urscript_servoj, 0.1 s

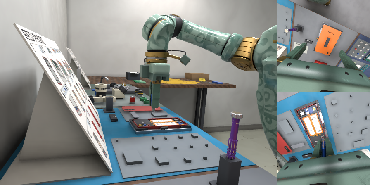R joints 140 47 -121 110 -100 91 -140, 527 -240 87, 0 0 -100, 21 98 0, 13. L joints 139 44 -95 97 159 -129 101, 535 224 234, 0 0 -100, 0 100 0, 110. Torso joints 141. Base. Camera 807 268 221, -40 -90 -18, -91 40 5
servoj([2.4449, 0.8256, -2.1195, 1.9240, -1.7468, 1.5913, -2.4377]) # right
rq_move(224) # right
servoj([2.4184, 0.7659, -1.6576, 1.6964, 2.7778, -2.2428, 1.7635]) # left
rq_move(0) # left
set_torso([0.141])
set_base([0.000, 0.000, 0.0000])

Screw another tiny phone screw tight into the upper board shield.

servoj([2.4360, 0.8252, -2.1198, 1.9265, -1.7517, 1.5834, -2.4286]) # right
rq_move(254) # right
set_base([0.000, 0.000, -0.0001])
